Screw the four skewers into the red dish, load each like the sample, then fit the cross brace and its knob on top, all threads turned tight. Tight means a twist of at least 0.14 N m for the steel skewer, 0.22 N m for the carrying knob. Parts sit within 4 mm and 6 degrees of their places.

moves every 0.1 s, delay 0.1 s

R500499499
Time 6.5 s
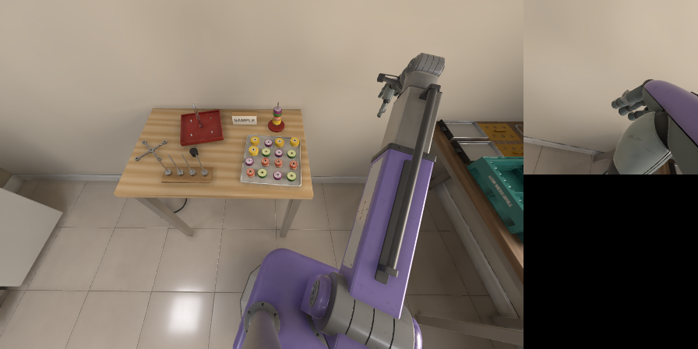C559 R616621405500600500536500593093t515490622i521603619m504605623r487605619l472601598e600578356

Rm500499500
Ri498500500m500485501r500493502l500498501
Ri496500500m500461494r500464501l501481507
Ri495500500m501442477r501442485l504457503
Rm502449466r503439464l509440482
Rm502471471r504462462l509452467
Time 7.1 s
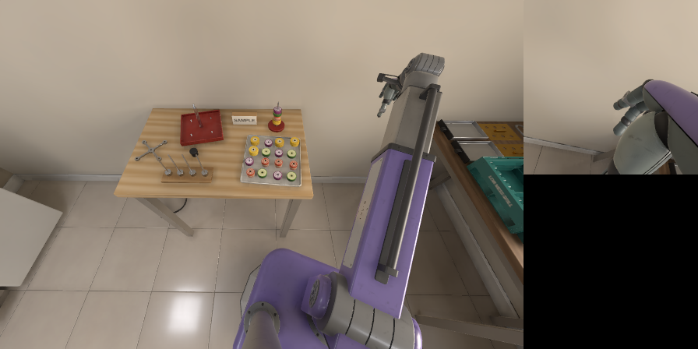C559 R616621405500600500536500593067t515490622i516603619m505542598r490540599l477547595e600578356

Rr503484472
Rm501497493l503493484
hold
R501496499l501499498
R501490499r500500498e500490500
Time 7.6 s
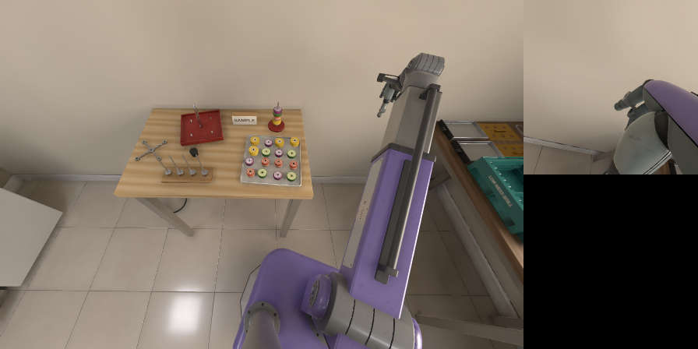C559 R616621405500600500536500593065t515490622i516603619m507536587r492531580l481533572e600577356

R500481498e500482500
R500474498e500475499
R500470499e500472500
R500475499e500477501
R500478499e500479500
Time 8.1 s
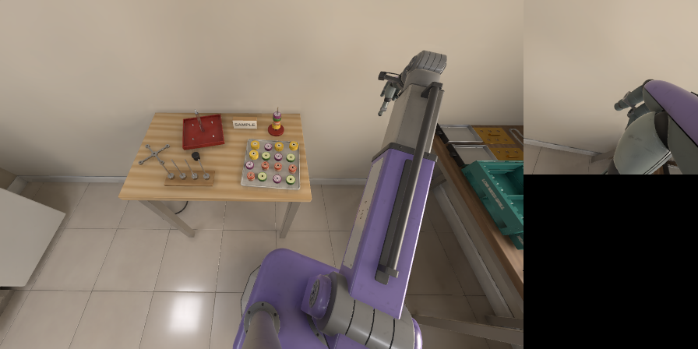C559 R616619405500600500536500593065t515490622i516603619m507536587r492532578l482532571e600577356

R500481499e501482500
R501482499e501482500
R501487498e501487499
hold
hold
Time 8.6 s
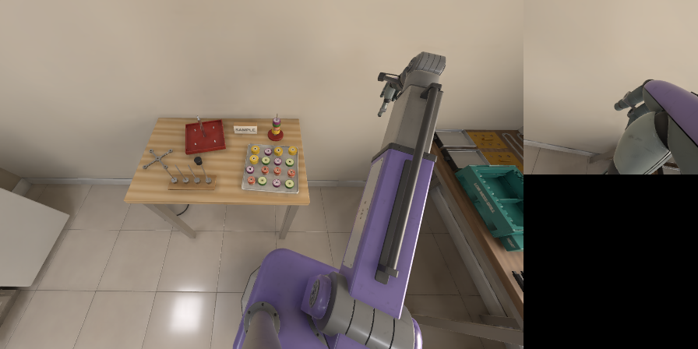C559 R616621405500600500536500593065t515490622i516603619m507536587r492532578l482532571e600578356

R500499499
hold
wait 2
B499502500
B498507500
B496513500
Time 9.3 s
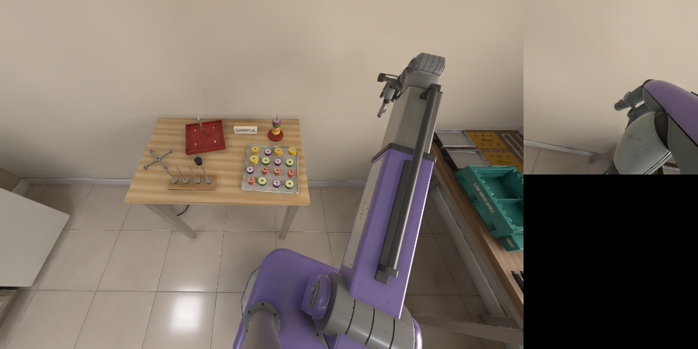C559 R616621405500600500536500593065t515490622i516603619m507536587r492532578l482532571e599578356

B494519500
B492524500
B491529500
B490534501
B488539501
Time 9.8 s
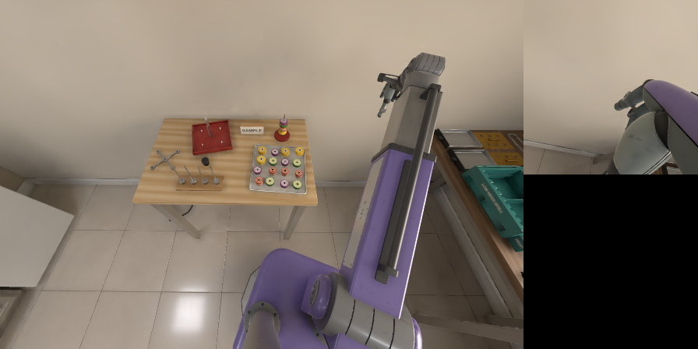C559 R616621405500600500536500593065t515490622i516603619m507536587r492532578l482532571e599578356

B486543500
B485548500
B484552501
B483556501
B481559500
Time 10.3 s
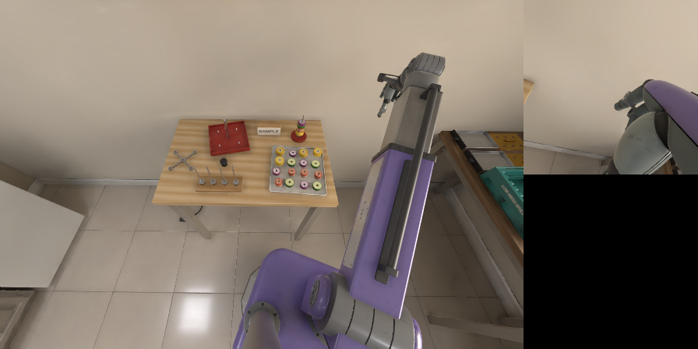C559 R616621405500600500536500593065t515490622i516603619m507536587r492532578l482532571e596578356

B481561500
B480564501
B480565501
B479567501
B479568501
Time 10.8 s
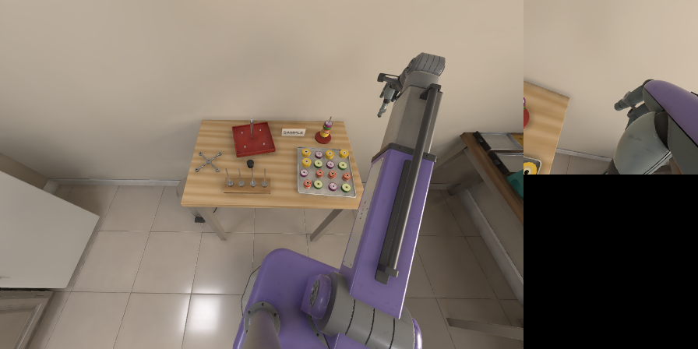C559 R616621405500600500536500593065t515490622i516603619m507536587r492532578l482532571e596578356

B478568501
B478570500
B479568500
B479567501
B479567501
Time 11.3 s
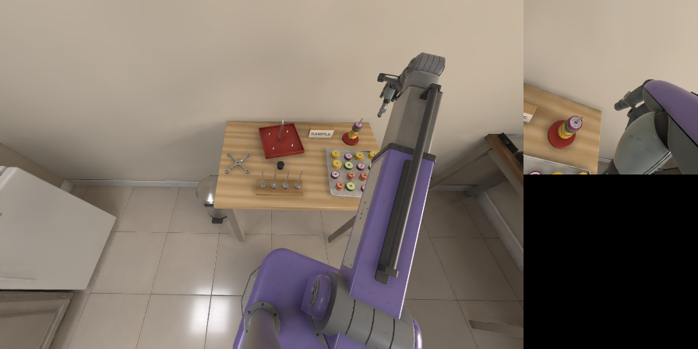C559 R616621405500600500536500593065t515490622i516603619m507536587r492532578l482532571e596578356

B480565501
R501499499 B480563501
B481560501
B482557500
B484553500
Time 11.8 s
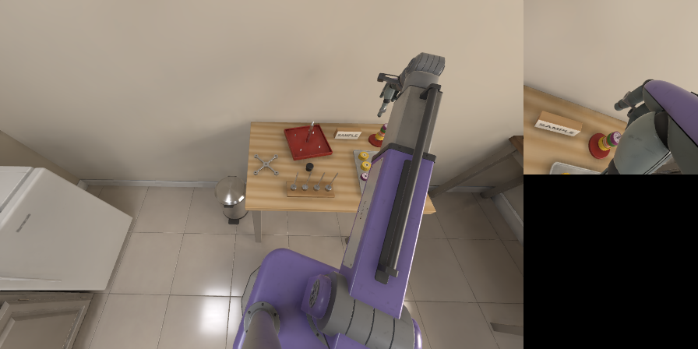C559 R616621405500600500536500593065t515490622i516603619m507536587r492532578l482532571e600577356

B485550500
B486545501
B487540501
B488536500
B490531500
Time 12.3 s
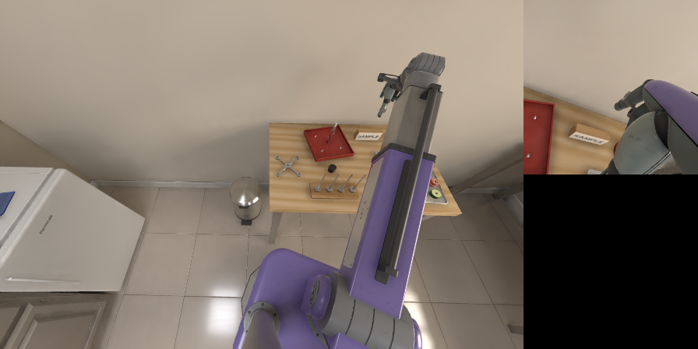C559 R616621405500600500536500593065t515490622i516603619m507536587r492532578l482532571e599577356

B492526500
B494520500
B496515500
B497510500
hold
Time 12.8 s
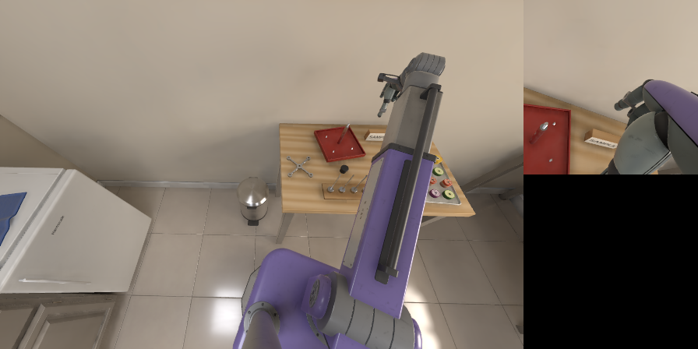C559 R616621405500600500536500593065t515490622i516603619m507536587r492532578l482532571e600577356

hold
hold
hold
hold
R502503491501500501500t500504500i499497501
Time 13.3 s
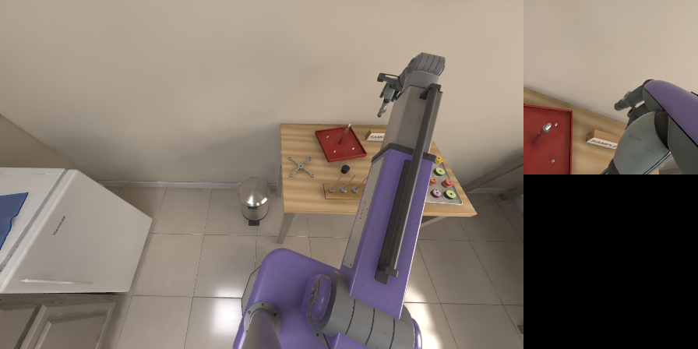C559 R616621405500600500536500593065t515490622i516603619m507536587r492532578l482532571e600577356

R505509482501499502500t500507500i499494502
R508518471502498504500t500510500i500491502
R510525464502498506500t500511500i500490503
R512531459503497508500t500511500i500491502
R512534457503496510500t500511500i500494501
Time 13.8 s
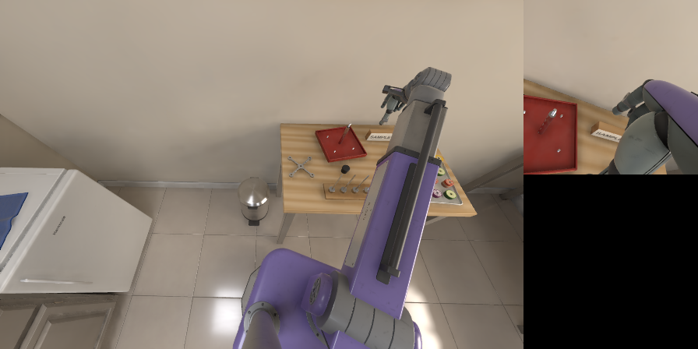C559 R619629394494600502534500594047t515502622i515593622m507536587r492532578l482532571e606587342

R513536457503496511500t500510500i500493501
R513536457503496511500t500507500i500492501
R513537457503496511500t500506500i500490501
R512536457503496511500t500504500
R512537457503496512500t500504500i500498500
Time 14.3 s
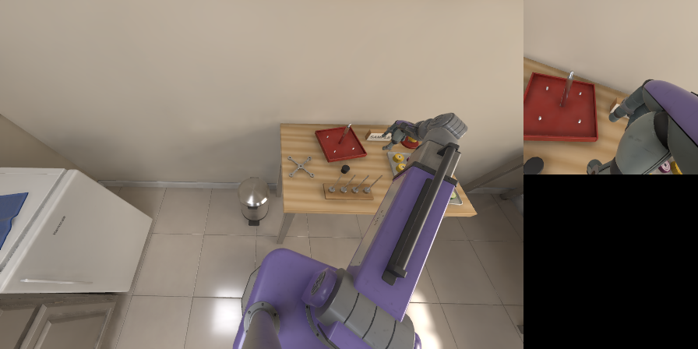C559 R624647374475597507527500596028t515515622i515580623m507536587r492532578l482532571e618604321

R512537458503496511500t500505500
R512538459502496511500t500499500
R511537461501496510500t500500499i500499500
R510533465501497508500t500501500
R509529469501498506500t500503500i500498500
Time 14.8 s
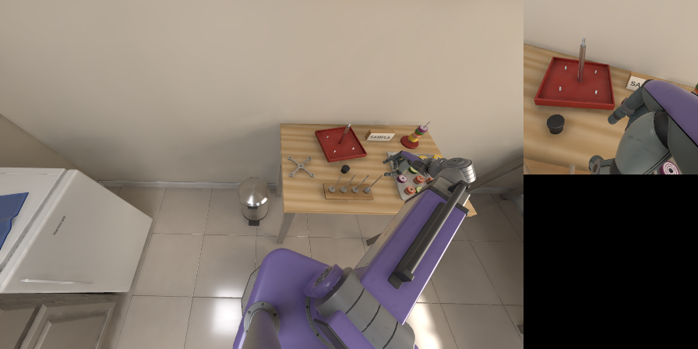C559 R630667352456590509520500598024t515518622i516578623m507536587r492532578l482532571e630622304

R506523477500498504500
R504517485500499503500
R502510492
hold
hold
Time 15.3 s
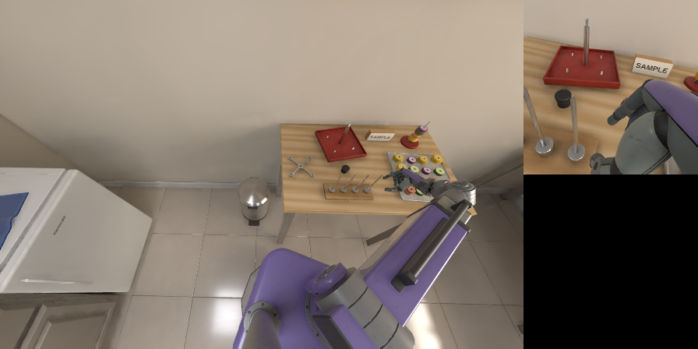C559 R632675345452587510519500598021t515520622i516577623m507536587r492532578l482532571e633629298

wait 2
R500499500
Rt500503499l501500499
R500498500t501515496i501487499m500499497r500499497l501500497
Rt500499500i500501500m499500500r500500499l501500500
Ri499500500m500500501l500500501
